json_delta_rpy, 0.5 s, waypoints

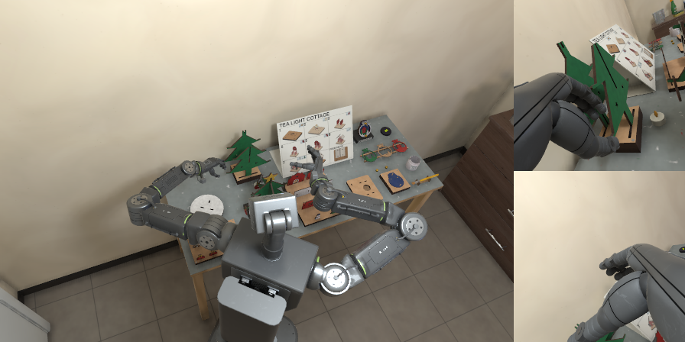R 430 33 1355, 35 92 -20, 94 -34 5, 81, tips 13 -10 103, 18 89 104, 3 90 105, -11 90 102, -24 88 86. L 488 387 985, 27 -40 -88, -89 24 -38, 32, tips 13 -17 105, 17 -62 105, 3 -62 105, -10 -62 102, -23 -64 92. Base. Camera -457 -94 2436, 56 18 -80, 38 -93 5

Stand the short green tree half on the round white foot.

{"right": {"position": {"x": 0.0, "y": 0.0, "z": -0.1}}, "left": {"position": {"x": 61.0, "y": -32.0, "z": 66.9}, "rotation": {"roll": -15.4, "pitch": 12.2, "yaw": 30.0}, "thumb": {"thumb_x": -0.1, "thumb_y": -0.4, "thumb_z": -0.1}, "index": {"index_x": 0.0, "index_y": -0.2, "index_z": 0.0}, "middle": {"middle_x": 0.0, "middle_y": 0.3, "middle_z": 0.1}, "ring": {"ring_x": 0.0, "ring_y": 0.1, "ring_z": 0.0}, "little": {"little_x": 0.1, "little_y": -0.3, "little_z": 0.1}}}
